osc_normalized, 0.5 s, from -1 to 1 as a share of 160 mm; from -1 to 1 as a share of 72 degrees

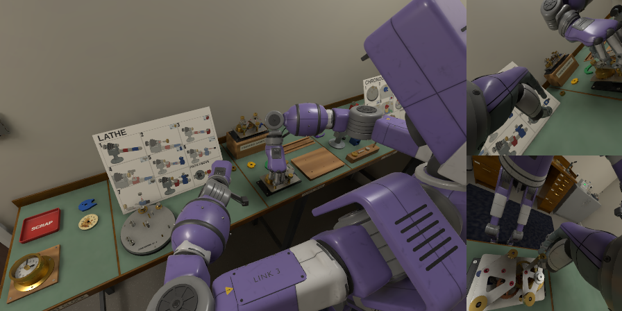R 444 73 76, 0 -1 -100, -91 41 -1, 9, tips 15 35 124, 24 59 125, 6 59 125, -10 40 61. L 495 264 122, 41 -18 -89, -76 47 -44, 11, tips 15 -28 124, 16 -66 125, 7 -44 74, -10 -40 66. Base. Camera 1 477 713, 67 -33 -67, -44 -90 0

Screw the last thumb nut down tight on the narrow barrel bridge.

[-0.005, -0.001, -0.003, 0.003, -0.002, -0.769, 1.00, 0.002, 0.029, -0.015, -0.007, -0.026, -0.006, 0.001, -0.016, -0.009, 0.000, 0.006, -0.020, 0.000, 0.000, 0.000, 0.000, 0.000, 0.000, 0.76, 0.000, 0.000, 0.000, 0.000, 0.000, 0.000, 0.000, 0.000, 0.000, 0.000, 0.000, 0.000, 0.000, 0.000, 0.000]
